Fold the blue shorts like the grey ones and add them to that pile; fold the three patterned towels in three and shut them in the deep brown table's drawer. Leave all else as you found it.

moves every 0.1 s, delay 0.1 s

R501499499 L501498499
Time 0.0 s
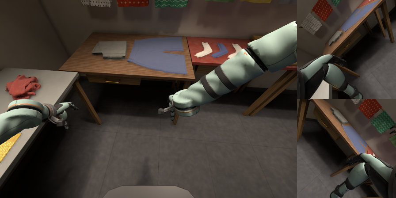C550 R526621336500600500500500600081t513490603i518589604m503590605e571519303 L412621325500600500500500400080t513510603i518411604m503410605e369575241 E500542

E509499
E530496
E562492
E594489
E621485
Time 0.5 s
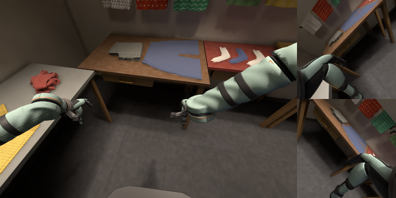C549 R542621330500600500516500599081t513490603i518589604m503590605e582520290 L429621337500600500484500401080t513510603i518411604m503410605e372575262 E509541

E638483
E643482
E636483
E618486
E590489
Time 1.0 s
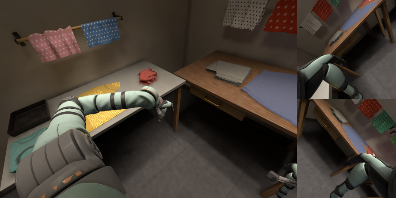C541 R598624274500600500578500563081t513490603i518589604m503590605e601522218 L518624356500600500422500437080t513510603i518411604m503410605e426578338 E551536

E555494
hold
hold
hold
hold
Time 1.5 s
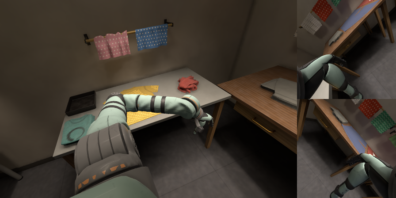C537 R606625248500600500591500541081t513490603i518589604m503590605e594523192 L550625347500600500409500459080t513510603i518411604m503410605e455579352 E566534

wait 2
E499499
E486495
E461488
E428478
E397469
E373461
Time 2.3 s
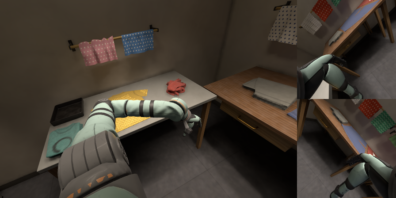C536 R602626262500600500584500554081t513490603i518589604m503590605e598524206 L533626352500600500416500446080t513510603i518411604m503410605e438580344 E558532

E360457
E358457
E368460
E389466
E420476
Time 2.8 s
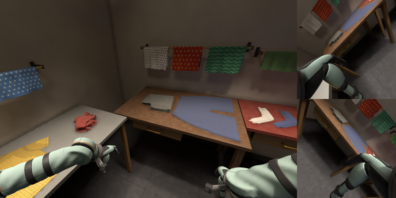C526 R554629321500600500527500596081t513490603i518589604m503590605e588527276 L442629342500600500473500404080t513510603i518411604m503410605e376583273 E516519

hold
hold
hold
hold
hold
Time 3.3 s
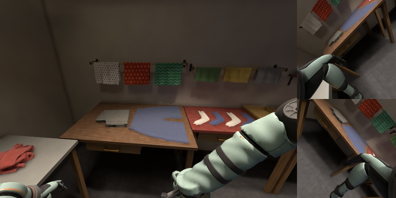C522 R526631332500600500500500600081t513490603i518589604m503590605e572529298 L413631321500600500500500400080t513510603i518411604m503410605e369585238 E500514

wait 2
E496500
E480501
E452504
E419507
E389510
E368512
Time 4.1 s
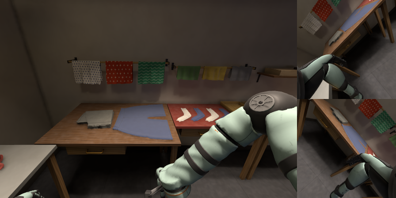C523 R508631335500600500483500599081t513490603i518589604m503590605e559529309 L398631305500600500517500401080t513510603i518411604m503410605e369585215 E490515

E357512
E359512
E373511
E398509
E432506
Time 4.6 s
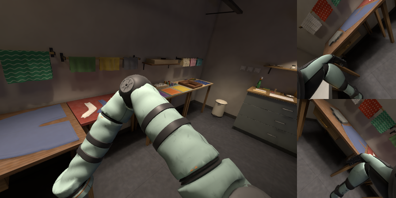C523 R433631313500600500421500562081t513490603i518589604m503590605e488529328 L372631217500600500579500438080t513510603i518411604m503410605e411584131 E448519

hold
hold
hold
hold
hold
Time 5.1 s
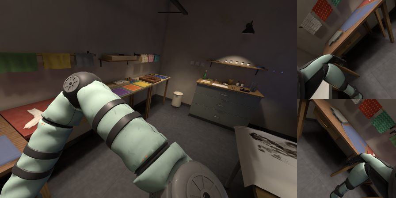C523 R415631295500600500409500541081t513490603i518589604m503590605e464529323 L378631188500600500591500459080t513510603i518411604m503410605e436585113 E434520

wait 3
R503500497497502499500
R505504492492505498500
R507507486486509496500e500509505
R509508479480513494500e500512506
R510508472475517492500e502517511
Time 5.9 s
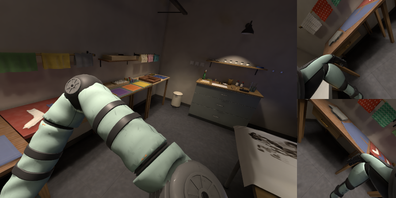C523 R417633291504599488413509548081t513490603i518589604m503590605e464531324 L378631188500600500591500459080t513510603i518411604m503410605e436585113 E434520

R510506467470521491500e503521513
R509502461465525489500e504524514
R505495458460530487500e506524515
R499487457456535485500e508527516
R492477460452538483500e512531519
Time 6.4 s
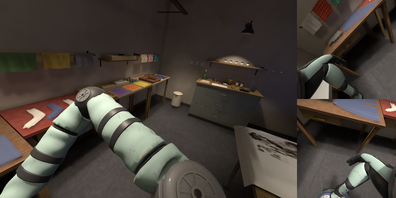C523 R421634269502573432445558560081t513490603i518589604m503590605e466542331 L378631188500600500591500459080t513510603i518411604m503410605e436585113 E434520

R483467468447542481500e515533520
R474459480444545479500e517533519
R467453495442546478500e520535518
R463451512440547477500
R464453528437547476500
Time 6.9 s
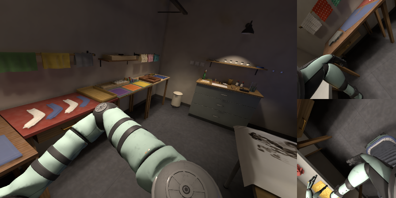C523 R407614254445497417506599492081t513490603i518589604m503590605e474558340 L378631188500600500591500459080t513510603i518411604m503410605e436584113 E434520

R468459544435547475500
R473468557435546475500
R482481566436544477500
R493496571438543478500e530536507
R504509572440542478500e530532505
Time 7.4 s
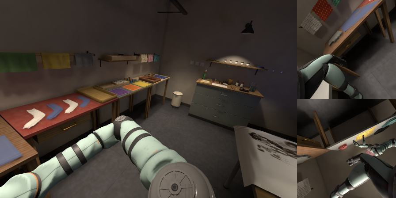C523 R388595283401491511487523403081t513490603i518589604m503590605e487574347 L378631188500600500591500459080t513510603i518411604m503410605e436585113 E434520

R515520569443541478500e530527504
R525528562448539479500e530523503
R533532553453537480500e529520502
R538533542459535481500e527517501
R541531533464532482500e525514500
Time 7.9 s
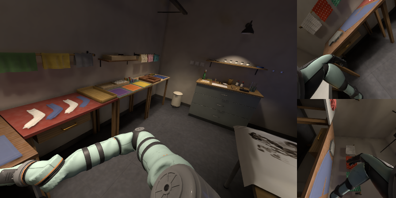C523 R398609319441565547420459456081t513490603i518589604m503590605e504587350 L378631188500600500591500459080t513510603i518411604m503410605e436585113 E434520

R542527524468529483500e523512500
R541523517473525485500e521509499
R538519512478521486500e518507499
R533514508482518487500e515505499
R528510505485514489500e512504499
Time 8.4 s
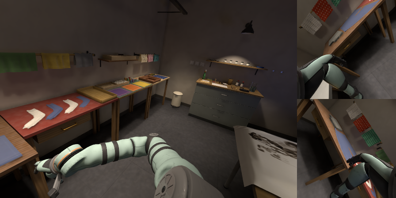C523 R421625331484597518404481522081t513490603i518589604m503590605e517592350 L378631188500600500591500459080t513510603i518411604m503410605e436585113 E434520

R523506502489511492500e509503499
R516504501493508494500e506502500
R509501501496504496500e502501500
R504500500
hold
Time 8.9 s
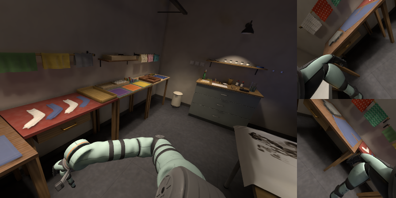C523 R432629332500600500409500541081t513490603i518589604m503590605e522594350 L378631188500600500591500459080t513510603i518411604m503410605e436585113 E434520

hold
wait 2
R502498499
R502497499
hold
hold
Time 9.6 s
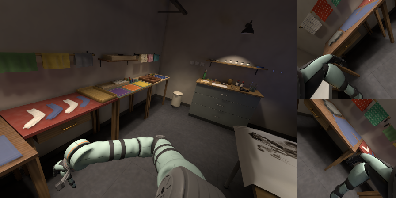C523 R432629332500600500409500541081t513490603i518589604m503590605e523594350 L378631188500600500591500459080t513510603i518411604m503410605e436585113 E434520

hold
E506502
E525510
E555522
E587534
E616545
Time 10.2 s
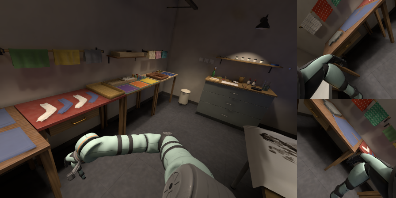C526 R442628338500600500413500550081t513490603i518589604m503590605e534592347 L374630199500600500587500450080t513510603i518411604m503410605e425584120 E440522

E635553
E643556
E638554
E622548
E596537
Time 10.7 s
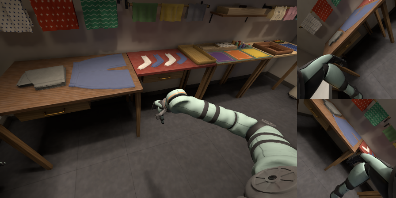C545 R527621351500600500466500594081t513490603i518589604m503590605e603585299 L385623289500600500534500406080t513510603i518411604m503410605e372577195 E480538

E562524
hold
hold
hold
hold
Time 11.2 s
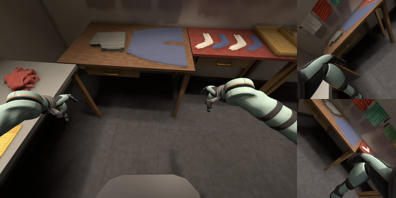C553 R566618336500600500499500600081t513490603i518589604m503590605e620583262 L412620326500600500500500400080t513510603i518411604m503410605e368574242 E500546

hold
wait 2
B502500500
B508500499
B515500498
B522500498
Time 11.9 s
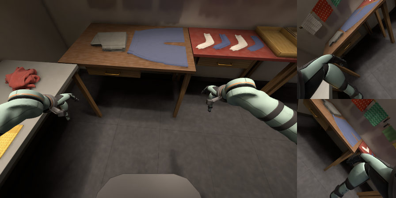C553 R567618337500600500500500600081t513490603i518589604m503590605e620583262 L412620327500600500500500400080t513510603i518411604m503410605e368574243 E500546

B528499498
B534499497
B541500496
B547500495
B551499495
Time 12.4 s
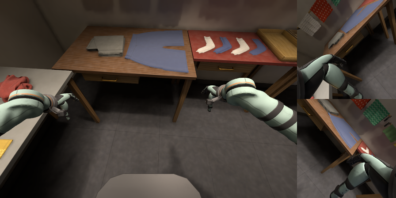C553 R566618337500600500500500600081t513490603i518589604m503590605e620583260 L412620327500600500500500400080t513510603i518411604m503410605e368574241 E500546

B556499495
B560499495
B563499494
B566499494
B568499494
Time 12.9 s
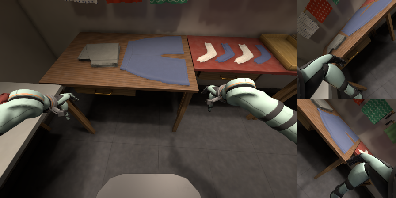C553 R567618337500600500500500600081t513490603i518589604m503590605e620583258 L412620327500600500500500400080t513510603i518411604m503410605e368574239 E500546

B569499493
B569498493
B569498494
B568499494
B566499494
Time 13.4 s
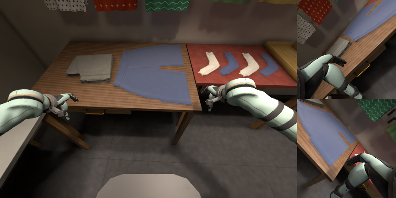C553 R567618336500600500500500600081t513490603i518589604m503590605e620583258 L412620326500600500500500400080t513510603i518411604m503410605e368574238 E500546

B563499494
B561499494
B557499494
B553499495
B548499496
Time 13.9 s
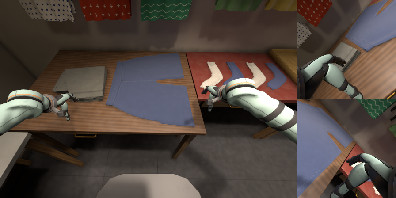C553 R567618336500600500500500600081t513490603i518589604m503590605e620583258 L413620326500600500500500400080t513510603i518411604m503410605e368574239 E500546

B542499496
B536500496
B530500497
B523500498
B517500499
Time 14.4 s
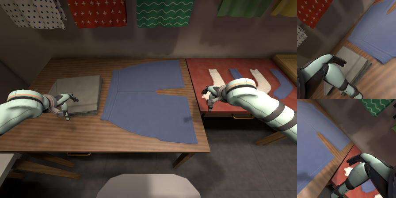C554 R567618336500600499500501600081t513490603i518589604m503590605e620582259 L413620326500600500500500400080t513510603i518411604m503410605e368573240 E500546

B510500499
hold
hold
hold
hold
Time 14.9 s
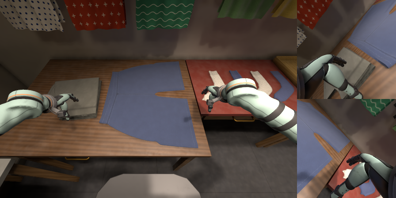C553 R567618336500600500500500600081t513490603i518589604m503590605e620583261 L412620326500600500500500400080t513510603i518411604m503410605e368574242 E500546

hold
hold
hold
R500498499m500499500 L501498499m500501500
R499498503t500501500i500499500 L504498504t500499500i500501500
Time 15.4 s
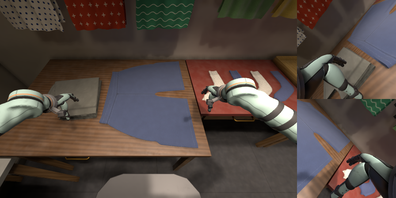C553 R567618336500600500500500600081t513490603i518589604m503590605e620583261 L413620326500600500500500400080t513510603i518411604m503410605e368574242 E500546

R497499509t500502501i500498501m500497500 L508499511t500498501i500502501m500502500
R495500518t500509503i500494502m500496501 L513499519t500491503i500506502m500503501
R493500524t500503501i500497501m500497500 L517499526t500497501i500503501m500503500
R492500525m500498500 L518499528
R492500525t500501500m500499500 L519498528t500499500
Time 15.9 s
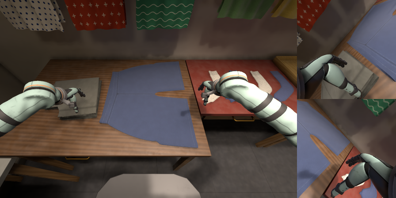C553 R564619345500600499500501600078t513495605i518584606m503586606e616584267 L419620336500600499500499400077t513505605i518416606m503414606e373579252 E500546

R493499524t500503501 L519497527t500498501
R493499524t500514502i500495501m500496500 L519498527t500487502i500505501m500504500
R493500525t500502499i500500499 L519499528t500498500i500500499
R492500525t500501499i500501499m500496500 L519499528t500499499i500499499m500505500
R492499524i500504498m500497500 L518498528t500503498i500496498
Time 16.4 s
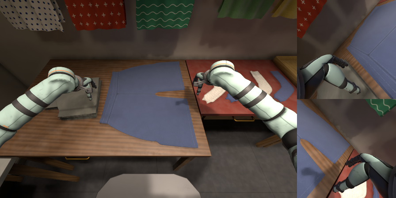C553 R560620360500600499500501600066t513502606i518578607m504582605e607586278 L429620352500600499500499400066t513499606i518422607m504418605e383585268 E500546

R492499524t500500499i500504498m500496500 L518498528t500500499i500496498m500504500
R493500525i500504498 L519498527i500496498
R493500524t500503500i500501498m500497500 L518498527t500497500i500499498m500504500
R493499521t500509501i500502500m500497500 L516499524t500491501i500498500
R494499519t500502500i500506498m500498500 L514499521t500499500i500494498
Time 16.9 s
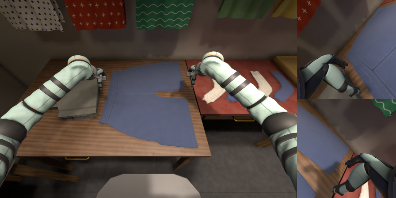C553 R555620374500600499500501600064t513501604i517579607m504578605e597584287 L439620368500600499500499400064t513499605i517421607m504423605e396586282 E500546

R496499514i500500499 L511498515t500499500i500500499
R497498509i500495499 L507498510i500505499
Rt500505500i500499500m500498500 L503498504t500496500i500501500m500502500
Rt501520499i500495501m500493499 Lt501482499i500505501m500507500
Rt500499500i500504499m500500499 L500498499501500500500t500501500i500496499m500501500
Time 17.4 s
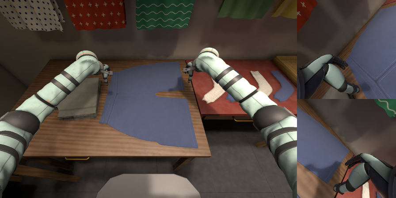C553 R553620379500600499500501600059t513506605i517579607m504575605e591583292 L443620375500600499500499400059t513495605i517422607m504425605e404585288 E500546

Ri500501499m500502500 Li500499499m500498500
Ri500499498 Li500502498
R500498499i501500498 L500498499m500498500
hold
R500497499i500499499e501504503 Le500505503
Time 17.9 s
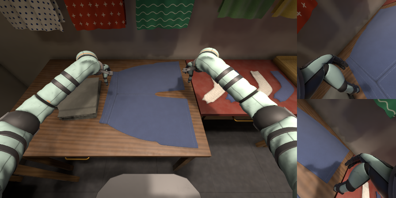C553 R553620380500600500500500600060t513504605i518576606m504576605e591583292 L443620375500600500500500400059t513496605i517425606m504424605e404585288 E500546

Re502507504 L500497498e499508504
Re502509505 Le498508505
Re503508505 L500496500e498507506
Re503510505 Le498510506
Re503511506 Le497511507
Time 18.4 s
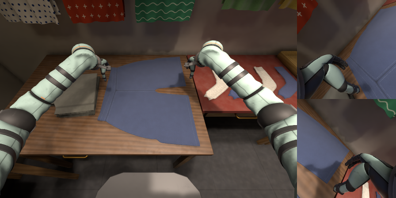C555 R553614376500600500500500600060t513503605i517575606m504576605e593580290 L444614371500600500500500400060t513497605i517424605m504424605e402582287 E500546

R500496499e504512507 Le497511508
Re504514508 Le497513509
Re504514509 L500497499e496514510
Re505515510 Le496514511
Re505515510 Le496515512
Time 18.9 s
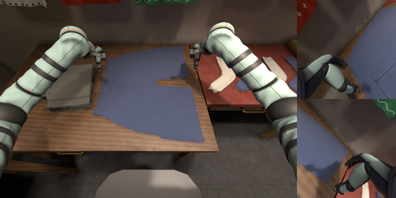C558 R553602370500600500500500600060t513503605i517575606m504576605e596575287 L443602365500600500500500400060t513497605i517424605m504424605e400577284 E500546

Re504515511 Le497515512
Re503515511 Le497514512
Re503515512 Le497513513
Re503515512 Le497513514
R500497499500500500500e503515513 Le498513514
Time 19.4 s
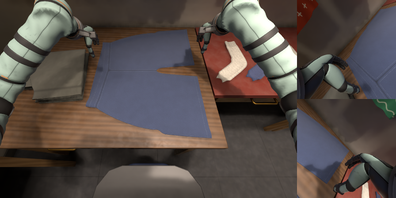C562 R553586361500600500500500600060t513503605i517575606m504576605e599568284 L443586356500600500500500400060t513497605i517424605m504424605e397570281 E500546

R500497499e503514513 Le498513514
Re502514513 Le498513514
Re502513513 Le498512514
Re502512513 Le498511514
Re502512513 Le498510514
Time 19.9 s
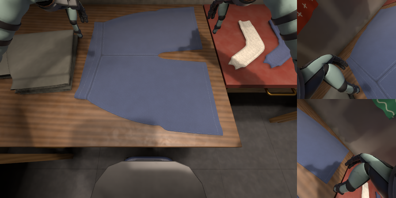C567 R553569352500600500500500600060t513503605i517575606m504576605e601559282 L443569347500600500500500400060t513497605i517424605m504424605e394560279 E500546

R500499499e502512513 L500498499e498510514
Re501512514 Le499511514
Re501511512 L500499499e499510512
Re500509510 Le500507510
R500498498e499507508 Le501506508
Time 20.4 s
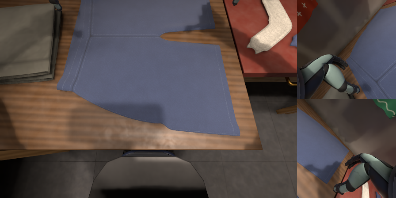C572 R553553343500600500500500600060t513503605i517575606m504576605e603547279 L443553338500600500500500400060t513497605i517424605m504424605e392547276 E500546

R500500498e499507506 L500499498e501506507
Re499506506 Le501506506
hold
L500500500
hold
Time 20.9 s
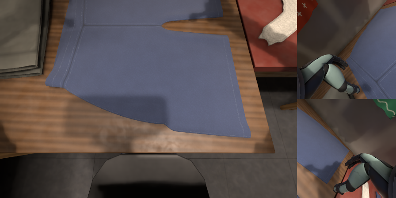C574 R553546339500600500500500600060t513503605i517575606m504576605e604542278 L443546334500600500500500400060t513497605i517424605m504424605e391542275 E500546

hold
hold
hold
hold
L501499498
R503499497 L503499498 B501500502
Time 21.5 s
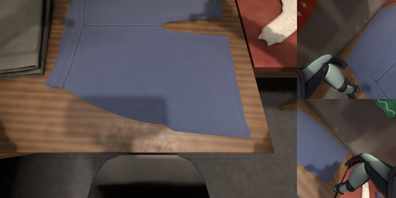C574 R553547339500600500500500600060t513503605i517575606m504576605e604543278 L443547334500600500500500400060t513497605i517424605m504424605e391543275 E500546

R506499495500501500500 L505499499500501500500 B502500505
R509500493500502500500 L508499500500502500500 B503499508
R511499491500503500500 L512499500500502500500 B504499511
R515498489500503500500 L515499499500503500500 B505499514
R517499487500503500500 L517499499500504500500 B506499516
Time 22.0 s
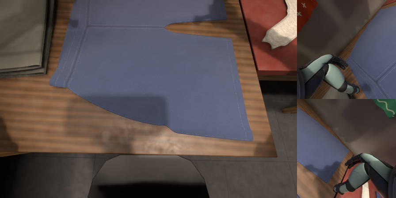C574 R557547337500600500503500600060t513503605i517575606m504576605e607542275 L447547334500600500498500400060t513497605i517424605m504424605e393542277 E500546

R519499485500504500500e514502487 L519499499500504500500e514505512 B506499518
R520499483500504500500 L520499499500504500500e515506512 B507498520
R520499482499504500500 L521499498500504500500 B507498521
R521498481499504500500 L523498497500504500500 B507499522
R521498480500504500500 L522498496500504499500 B508499522
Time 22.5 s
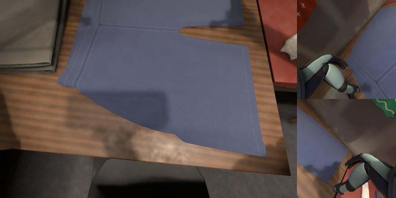C574 R568546328500600500509500600060t513503605i517575606m504576605e617539265 L458545334500600500490500400060t513497605i517424605m504424605e400541281 E500546

R519498481500505500500 L521498497500504499500 B508498521
R519499482499505500500 L520499498500504500500 B507498520
R518499482499504500500 L519499497501504500500 B506499519
R515498483499503500500e508498482 L517499495501504500500e514507506 B506499517
R512498486500503500500 L514498496500503499500 B505499515
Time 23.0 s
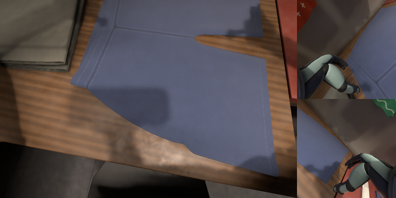C574 R579546318500600500518500598060t513503605i517575606m504576605e625534250 L469545333500600500483500401060t513497605i517424605m504424605e406540285 E500546

R510499489 L511499497500502499500 B504499512
R508499491499502499500 L508499497500502500500 B503499509
R505498493 L505498498 B502499506
R502498496 L502498498
hold
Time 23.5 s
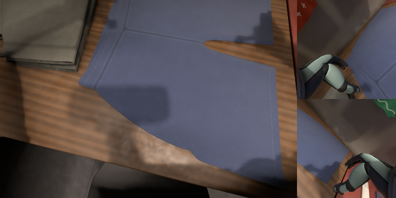C574 R584546313500600500522500598060t513503605i517575606m504576605e629532243 L475546332500600500479500402060t513497605i517424605m504424605e411541288 E500546

hold
L499499499
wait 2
E499499
E492485
E479458
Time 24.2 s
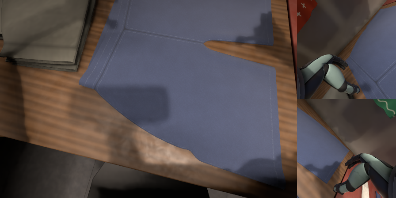C574 R584546313500600500522500598060t513503605i517575606m504576605e629532243 L476546332500600500479500402060t513497605i517424605m504424605e411541288 E500546

E464427
E454407
E454408
E465430
hold
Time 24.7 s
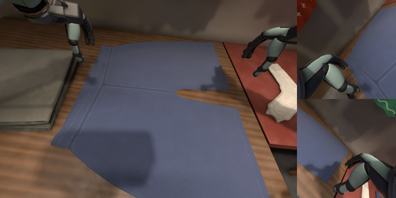C552 R570551319500600500506500600060t513503605i517575606m504576605e625538257 L460551321500600500494500400060t513497605i517424605m504424605e403547267 E490525

hold
hold
hold
hold
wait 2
Le498496499
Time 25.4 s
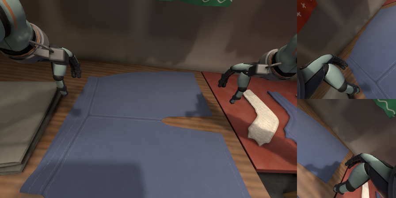C544 R564554322500600500500500600060t513503605i517575606m504576605e623540263 L455554316500600500501500400060t513497605i517424605m504424605e401549259 E486517

Le492485495
Le489477492
Le490474491
Le492475491
hold
